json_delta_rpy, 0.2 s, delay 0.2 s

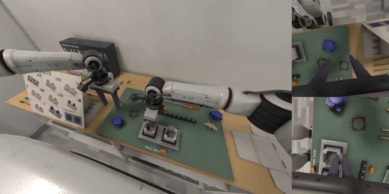R 396 72 56, -1 0 -100, 100 0 -1, 12. L 405 310 116, 0 0 -100, -1 100 0, 68. Base. Camera 145 24 545, 64 21 -74, 31 -95 0

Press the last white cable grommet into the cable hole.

{"right": {"position": {"x": 1.4, "y": -0.6, "z": 0.0}, "grip": 0.00}}
